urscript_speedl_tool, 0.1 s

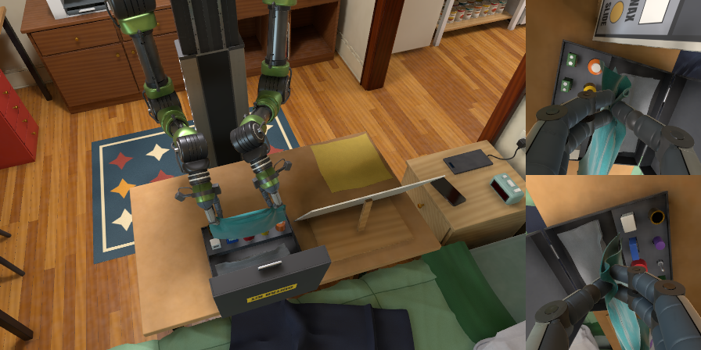R -177 993 646, 18 98 -13, -10 15 98, 0, tips 0 -9 146, 12 5 147, -12 4 148. L -2 992 696, 17 98 -9, 46 -16 -88, 0, tips 0 7 144, 12 -7 146, -12 -8 145. Base. Camera 1198, -3 77 63, 100 4 0

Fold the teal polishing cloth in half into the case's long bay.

speedl(in_tool([-0.004, -0.142, 0.043, 0.04, -0.01, 0.01]), a=5) # right
rq_move(255) # right
set_thumb([0.000, 0.000, 0.000]) # right
set_index([0.000, 0.000, 0.000]) # right
set_middle([0.000, 0.000, 0.000]) # right
speedl(in_tool([-0.042, 0.130, 0.036, -0.03, -0.02, -0.01]), a=5) # left
rq_move(255) # left
set_thumb([0.000, 0.000, 0.000]) # left
set_index([0.000, 0.000, 0.000]) # left
set_middle([0.000, 0.000, 0.000]) # left
set_base([0.000, 0.000, 0.00])
